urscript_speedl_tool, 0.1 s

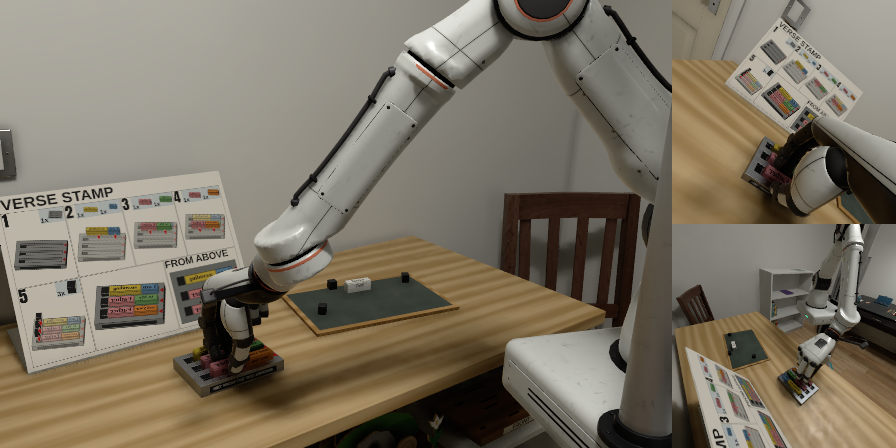R -161 501 908, -7 99 15, -57 -16 81, 22, tips 21 45 176, 34 88 178, 8 89 177, -14 61 80, -31 59 73. Camera 548, 1 29 96, 100 -2 0

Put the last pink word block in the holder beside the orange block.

speedl(in_tool([-0.003, 0.026, -0.042, 0.04, 0.44, -0.06]), a=5)
rq_move(210)
set_thumb([0.000, 0.000, 0.000])
set_index([0.000, 0.000, 0.000])
set_middle([0.000, 0.000, 0.000])
set_ring([0.000, 0.000, 0.000])
set_little([0.000, 0.000, 0.000])
